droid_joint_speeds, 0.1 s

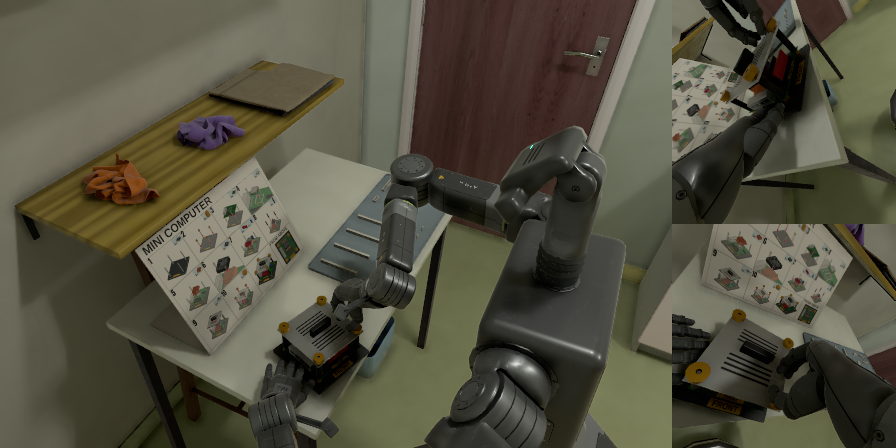R joints 92 11 -98 121 56 -111 133, 379 -9 101, 2 0 -100, 90 -44 2, 22, tips 25 34 121, 24 71 126, 6 71 125, -10 40 66, -21 39 60. L joints 39 60 -55 114 72 -45 -33, 425 192 -10, 20 -1 -98, -33 94 -7, 30, tips 55 -104 74, 28 -144 96, 6 -154 101, -18 -145 97, -40 -123 85. Torso joints 250. Base. Camera 43 653 990, 37 -67 -64, -87 -49 0

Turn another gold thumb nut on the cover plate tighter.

[0.08, -0.01, -0.03, 0.02, 0.07, 0.04, 0.04, 0.45, -0.027, -0.018, -0.003, 0.000, 0.000, 0.000, 0.000, 0.000, 0.000, 0.000, 0.000, 0.000, 0.000, 0.000, 0.000, 0.02, 0.01, 0.01, 0.03, 0.00, -0.02, 0.02, 0.84, 0.000, 0.000, 0.000, 0.000, 0.000, 0.000, 0.000, 0.000, 0.000, 0.000, 0.000, 0.000, 0.000, 0.000, 0.000, -0.008, 0.000, 0.000, 0.00]
